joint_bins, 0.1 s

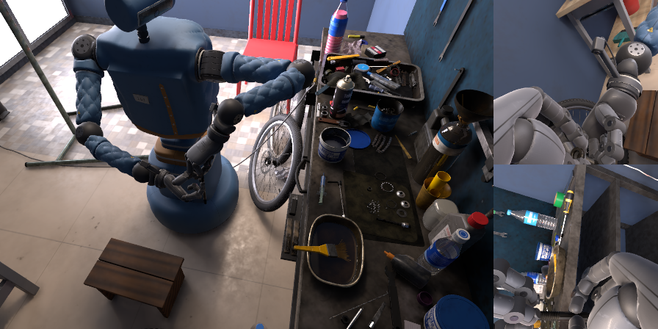R joints 67 -7 -75 68 -70 15 -122, 502 311 84, -42 88 22, 77 47 -43, 0, tips 17 36 108, 24 52 109, 6 45 63, -14 43 56. L joints 149 75 -126 118 106 -55 -5, 501 305 143, 1 0 -100, -72 70 -1, 10, tips 17 -32 123, 25 -59 125, 6 -59 124, -13 -42 57. Torso joints 213. Camera 1057 563 876, -63 -13 -76, -20 98 0

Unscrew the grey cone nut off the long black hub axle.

128 128 128 128 128 128 128 0 128 128 128 128 128 128 128 128 128 128 128 128 122 128 137 138 102 119 175 0 128 128 128 128 128 128 128 128 128 128 128 128 128
